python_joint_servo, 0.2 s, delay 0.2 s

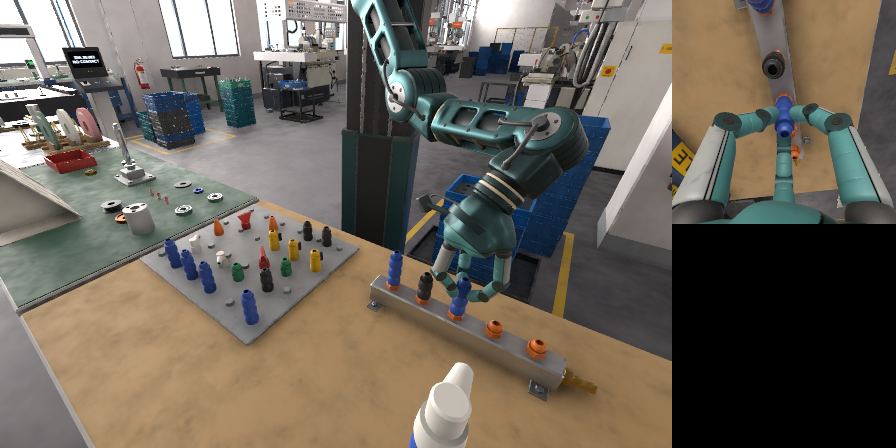R joints -54 32 61 -39 -102 -81, 403 328 97, -1 1 -100, -63 78 1, 15, tips 0 -15 152, 14 8 152, -15 8 152. Torso joints 842. Base. Camera 815 308 438, -76 -38 -52, -45 89 -1
arm.servo_j([-0.934, 0.561, 1.064, -0.674, -1.775, -1.409])
arm.gripper.move(0.015)
arm.move_thumb(0.000, -0.015, 0.152)
arm.move_index(0.014, 0.008, 0.152)
arm.move_middle(-0.015, 0.008, 0.152)
torso.move(0.842)
base.move(0.000, 0.000, 0.000)

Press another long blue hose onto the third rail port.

arm.move_thumb(0.000, 0.009, 0.137)
arm.move_index(-0.015, -0.011, 0.128)
arm.move_middle(0.015, -0.010, 0.129)
